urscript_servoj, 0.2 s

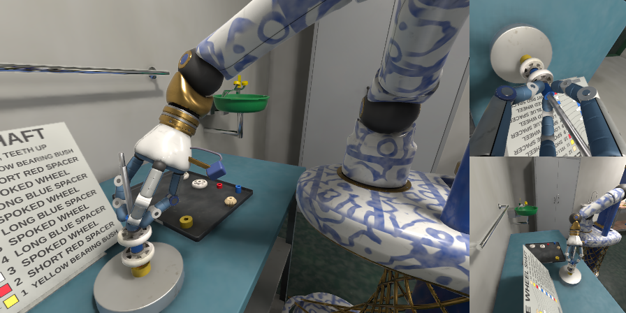R joints -95 49 -71 113 93 57 -92, 409 413 134, 17 51 -84, 30 79 54, 15, tips 0 -14 146, 12 8 146, -17 10 147. Torso joints 536. Base. Camera 147 603 338, 41 -85 -34, -90 -44 1
servoj([-1.6535, 0.8610, -1.2312, 1.9793, 1.6277, 0.9898, -1.6036])
rq_move(227)
set_thumb([0.000, -0.014, 0.146])
set_index([0.012, 0.008, 0.146])
set_middle([-0.017, 0.010, 0.147])
set_torso([0.536])
set_base([0.000, 0.000, 0.0000])

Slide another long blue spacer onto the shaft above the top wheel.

servoj([-1.6503, 0.8642, -1.2264, 1.9762, 1.6304, 0.9899, -1.6043])
rq_move(222)
set_thumb([0.000, -0.016, 0.146])
set_index([0.014, 0.009, 0.146])
set_middle([-0.018, 0.011, 0.147])
